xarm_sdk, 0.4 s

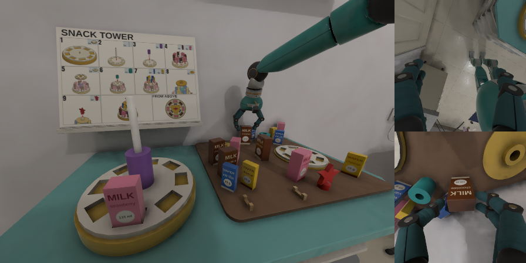R 537 -577 94, 19 -16 -97, 64 77 0, 57, tips 0 -37 145, 12 37 147, -12 37 146. L 312 325 322, 0 0 -100, 0 -100 0, 126, tips 0 75 145, 12 -74 147, -12 -74 147. Base. Head -35 18. Camera 184 -53 262, 78 -54 -31, -57 -82 0
right.set_servo_cartesian([537.0, -576.5, 93.8, -179.9, 14.8, 140.3])
right.set_gripper_position(381)
right.move_thumb(0.0, -37.0, 145.2)
right.move_index(11.5, 36.7, 146.5)
right.move_middle(-11.5, 36.5, 146.3)
left.set_servo_cartesian([312.1, 325.2, 322.3, 179.9, -0.1, 0.1])
left.set_gripper_position(850)
left.move_thumb(0.0, 75.1, 145.4)
left.move_index(11.5, -74.1, 146.5)
left.move_middle(-11.5, -74.1, 146.5)
base.move(0.0, 0.0, 0.0)
head.move(-34.8, 18.0)

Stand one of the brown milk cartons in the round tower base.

right.set_servo_cartesian([536.5, -577.2, 83.5, -179.9, 14.9, 140.3])
right.set_gripper_position(375)
right.move_thumb(0.0, -37.3, 145.7)
right.move_index(11.5, 35.9, 146.5)
right.move_middle(-11.5, 35.8, 146.3)
left.set_servo_cartesian([312.0, 325.3, 322.3, 179.9, -0.1, 0.1])
base.move(-0.1, 0.0, 0.0)
head.move(-34.7, 18.0)
